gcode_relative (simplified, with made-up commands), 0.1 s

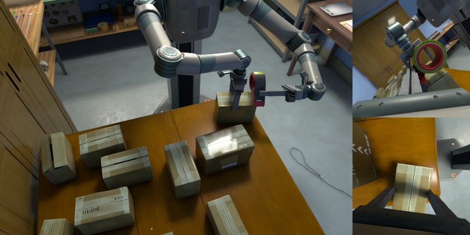R 489 93 120, 0 0 -100, -96 27 0, 103. L 563 193 211, -26 -96 0, -82 22 -53, 3. Base. Camera 1297 -395 1085, -63 14 -77, 27 96 -4

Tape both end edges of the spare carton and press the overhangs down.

T1 G91 G1 X0.0 Y0.0 Z0.0 A0.0 B0.0 C0.0 S100.0
T2 G91 G1 X-1.9 Y1.0 Z0.4 A0.0 B0.0 C0.0 S0.0
